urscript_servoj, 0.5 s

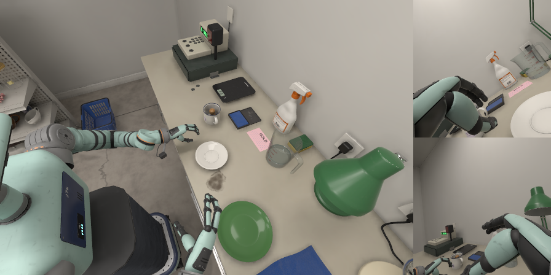R joints 26 55 13 134 106 -57 67, 400 -158 310, 3 93 -38, 89 14 43, 81, tips 13 -10 103, 18 89 104, 3 90 105. L joints 22 33 -22 131 11 -81 80, 518 188 102, 66 -10 -74, -75 -17 -64, 30, tips 13 -18 104, 18 -61 105, 4 -60 105. Torso joints 253. Camera 395 -272 757, 21 54 -82, 92 -39 -2
servoj([0.4569, 0.9591, 0.2264, 2.3408, 1.8526, -0.9910, 1.1709]) # right
rq_move(0) # right
set_thumb([0.013, -0.010, 0.103]) # right
set_index([0.018, 0.089, 0.104]) # right
set_middle([0.003, 0.090, 0.105]) # right
servoj([0.3842, 0.5831, -0.3788, 2.2919, 0.1867, -1.4154, 1.4022]) # left
rq_move(161) # left
set_thumb([0.013, -0.018, 0.104]) # left
set_index([0.018, -0.061, 0.105]) # left
set_middle([0.004, -0.060, 0.105]) # left
set_torso([0.253])

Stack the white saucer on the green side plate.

servoj([0.4581, 0.9583, 0.2240, 2.3390, 1.8511, -0.9911, 1.1701]) # right
servoj([0.2803, 0.6345, -0.6370, 2.2613, -0.2721, -1.0780, 1.3812]) # left
rq_move(162) # left
set_middle([0.004, -0.060, 0.106]) # left
